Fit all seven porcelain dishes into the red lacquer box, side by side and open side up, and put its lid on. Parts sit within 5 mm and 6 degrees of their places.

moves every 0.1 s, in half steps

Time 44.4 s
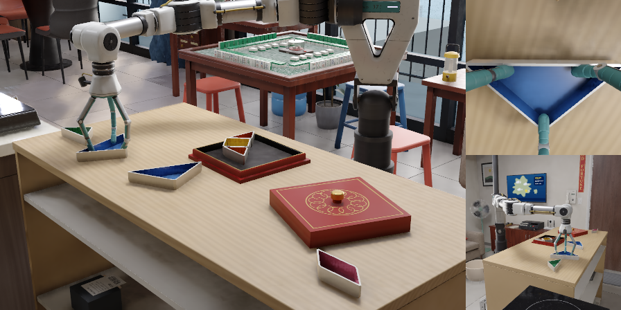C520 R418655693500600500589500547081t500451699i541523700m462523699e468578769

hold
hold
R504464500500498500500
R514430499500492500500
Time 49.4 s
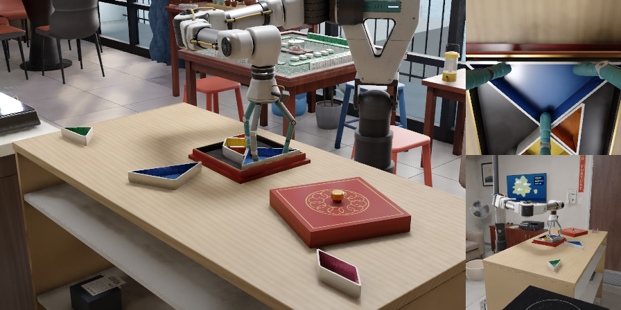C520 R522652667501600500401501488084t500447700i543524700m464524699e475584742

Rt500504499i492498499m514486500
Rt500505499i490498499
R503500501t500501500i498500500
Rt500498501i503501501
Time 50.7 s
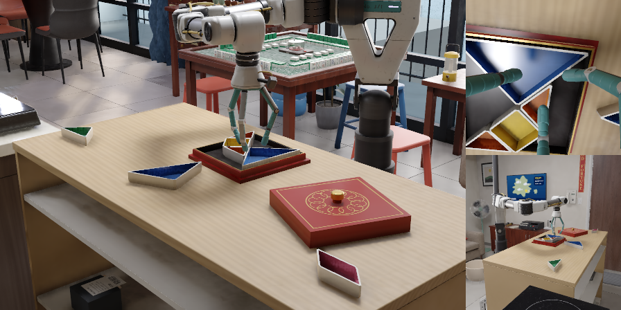C520 R510642662501600500404501473055t500464700i530517700m473515699e474580743

R343484440501440502500t500506500
R338492440499434503500t500505499i492495498m506497499
R338496440499432503500t500502500i499500500m499500500
R341500443497438503500t500501500m498501500
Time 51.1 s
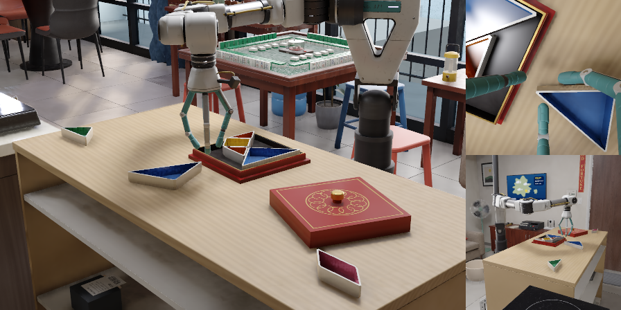C520 R483641652502600501419502441047t500468700i525515699m475514699e475578741

R351508445497446503500t500500501
R382524457499458503500t500500499
R417536471499472503500t500499500i501500500
R455532484
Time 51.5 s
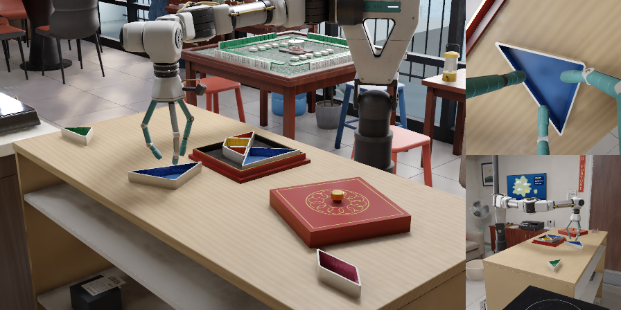C520 R464646644502600501435501424051t500468699i527516700m472516699e479578733

hold
Rt500501500
R501500502
hold
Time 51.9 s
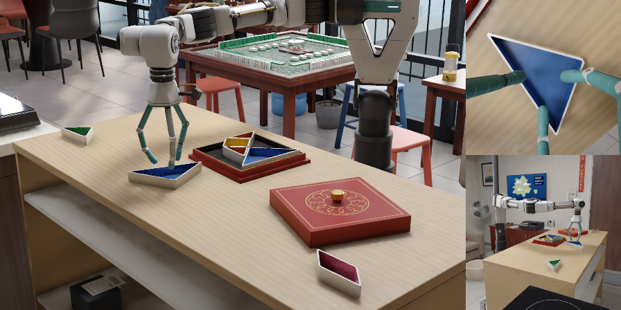C520 R462647644501600500436500423051t500468700i527516700m472516699e479579732

hold
R503516501499500503500
R504532500
R504542500
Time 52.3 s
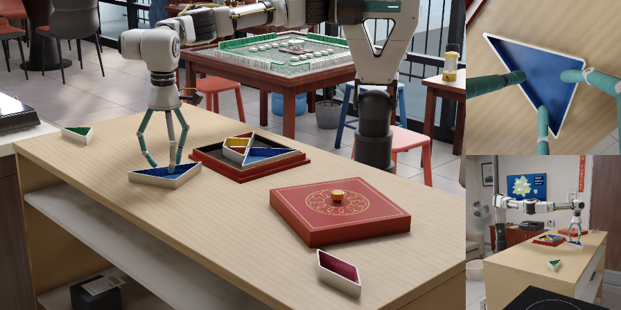C520 R462651644500600500436500424051t500468700i527516700m472516699e479580732

R504538500
R504524500
hold
R503502503
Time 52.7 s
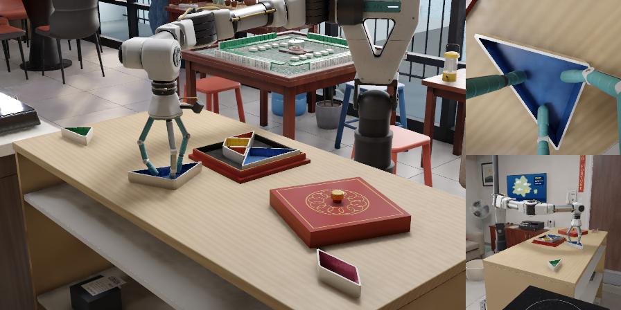C520 R463655644500600500436500423051t500468700i527516700m472516699e479582732

hold
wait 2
Rt500487500i520512500m489507500
hold
Ri518510499
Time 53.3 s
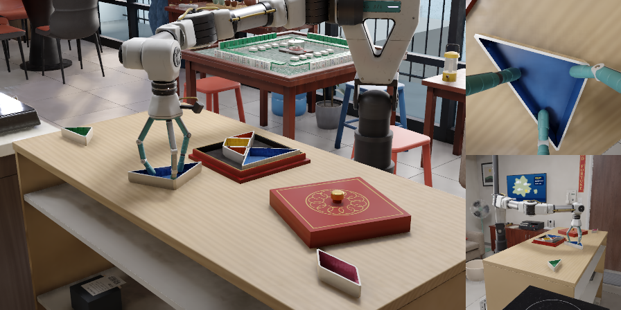C520 R463655644500600500436500423074t500458700i541524700m465521699e479582733

Rt500496500i513507499m494502501
Rt500494500i521512498m492502501
Rt500492500i524514498m488501501
Rt500489500i524515498m485500501
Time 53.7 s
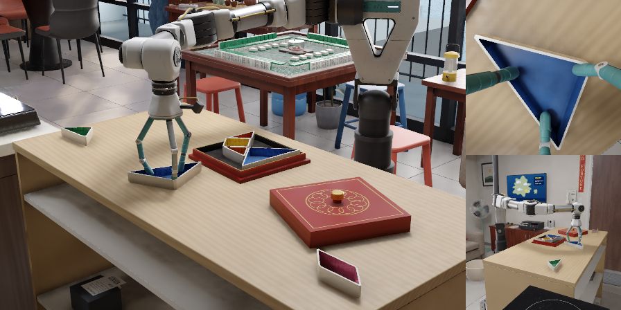C520 R463655644499600500436499424076t500458699i542524700m465524699e479582733

Rt500487500m482499501
Rt500486500m480497500
hold
hold
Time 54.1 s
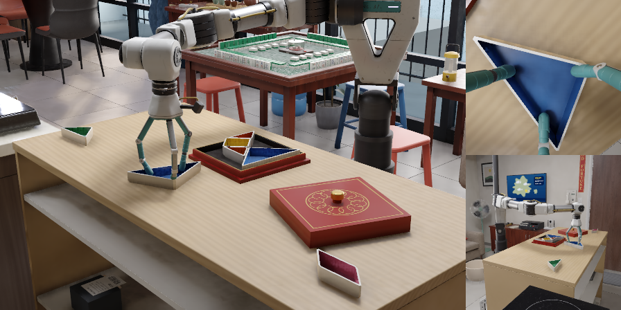C520 R463655644499600500436499423079t500453699i540523699m462522700e479582733

hold
R503466503
R511434506500502500500
R538404524500518500500
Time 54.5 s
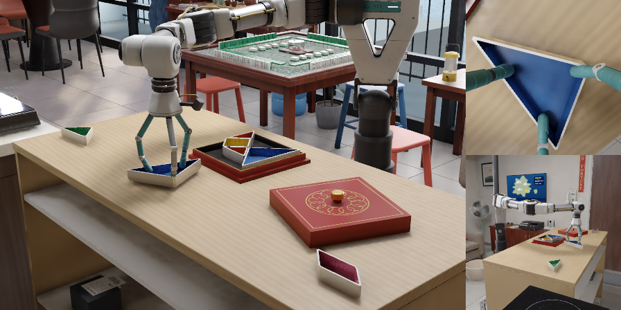C520 R463652644500600500435499424081t500451699i539523699m460523700e479580733

R568400546500538500500
R599424570500558500500
R620454585500572500500e469490573
R635478595502582499500
